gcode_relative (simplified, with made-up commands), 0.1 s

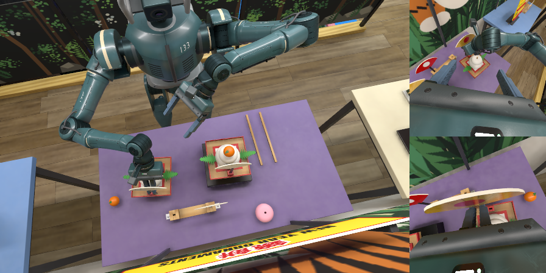R 561 -171 191, 57 -10 -82, -16 -99 1, 9. L 408 -16 395, 37 -70 -61, -88 -47 1, 92. Base. Camera 705 23 1020, -35 5 -94, 21 98 -3

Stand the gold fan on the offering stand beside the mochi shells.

T1 G91 G1 X-2.2 Y-5.7 Z-0.3 A0.0 B0.0 C0.0 S7.0
